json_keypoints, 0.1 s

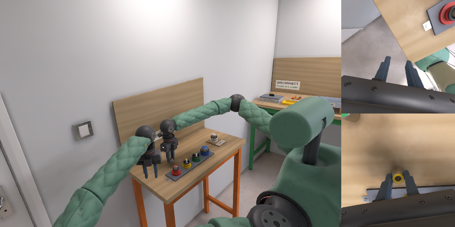R 713 49 37, 0 0 -100, 19 -98 0, 27. L 598 269 106, 0 0 -100, -68 -74 0, 35. Base. Camera -60 674 673, 72 -61 -33, -67 -74 -9
{"right": {"points": [713.3, 49.1, 157.0, 708.6, 72.1, 37.0, 717.4, 25.8, 37.1]}, "left": {"points": [598.9, 268.8, 226.3, 579.9, 248.4, 106.4, 617.1, 288.9, 106.2]}, "base": [0.0, 0.0, 0.000]}

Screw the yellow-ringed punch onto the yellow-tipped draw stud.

{"right": {"points": [699.0, 43.5, 186.4, 696.6, 53.3, 66.4, 700.6, 33.3, 66.5]}, "left": {"points": [598.5, 268.9, 226.7, 579.4, 248.4, 106.8, 616.6, 288.9, 106.6]}}
